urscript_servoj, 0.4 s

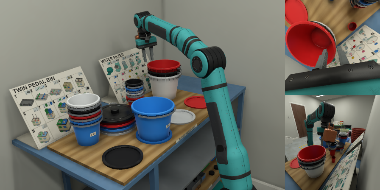R joints 24 18 64 -6 98 9, 747 -333 265, -6 -10 -99, 56 82 -11, 30. Camera -248 1043 722, 56 -74 -37, -80 -59 -4
servoj([0.4189, 0.3107, 1.1241, -0.1132, 1.7185, 0.1600])
rq_move(185)

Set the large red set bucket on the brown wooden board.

servoj([0.4188, 0.2955, 1.2109, -0.1121, 1.6479, 0.1681])
